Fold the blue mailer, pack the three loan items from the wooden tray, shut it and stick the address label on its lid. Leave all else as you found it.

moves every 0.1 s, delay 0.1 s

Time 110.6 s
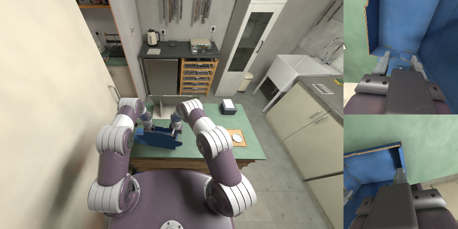C552 R509717360500600495599500483000e522600329 L459717365500600499488499401058e458599332 E500552

hold
hold
R501498499499500501536
R502495499
R504510497500500500500
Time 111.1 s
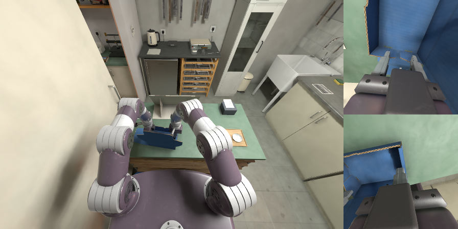C552 R509717360500600495599500483000e523599329 L459717365500600499488499401058e458599332 E500552

R507528496501500500473 L501504497
R506525496 L505503496
L510501496
R501501499500500500500 L499499499500500500500
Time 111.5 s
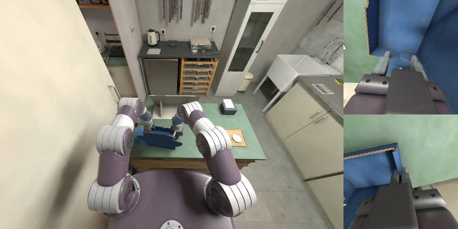C552 R511723358499600495599500483009e523604330 L460717364500600499488499401059e458599331 E500552

hold
L496499500
R500499499500500500510
hold
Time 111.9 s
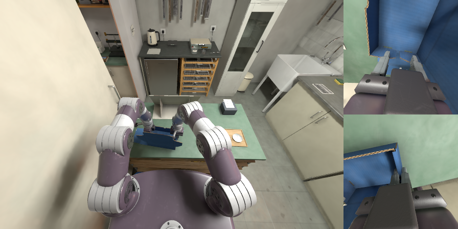C552 R511723358499600495599500483009e524604329 L460717364500600498488498401059e458598331 E500552

R500499499500500500491
hold
R500500499
R500500499500500500497
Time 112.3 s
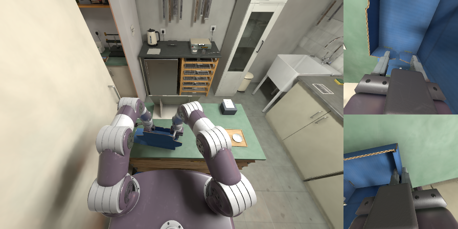C552 R511723358499600494599500483010e523604329 L460717364500600499488498401059e458598331 E500552

R501500499500500500490
hold
R502500499501500500500 L502499499
L505499498
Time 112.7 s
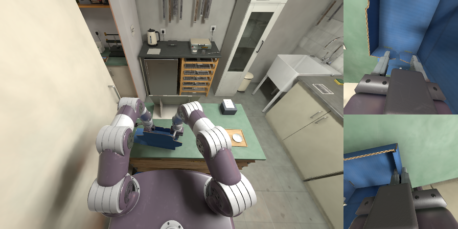C552 R511723358499600494599500483009e524604330 L460717364500600499488499401059e458599331 E500552

R501500499 L507493498
L505480498
R505499499501499500500 L500473499500494500460
R515499501501496500500 L493482499500480500460
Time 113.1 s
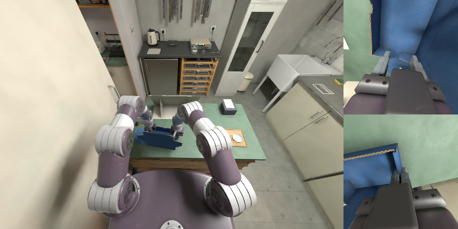C552 R512723358499600494599500483009e524604329 L462712364500600499489499401059e459595330 E500552

R525499503500494500500 L488494499500467500460
R529499504500493500500 L487499499501462500474
R529499504500493500500 L486499500501462500500
R529499503500493500500 L486498499500462500500
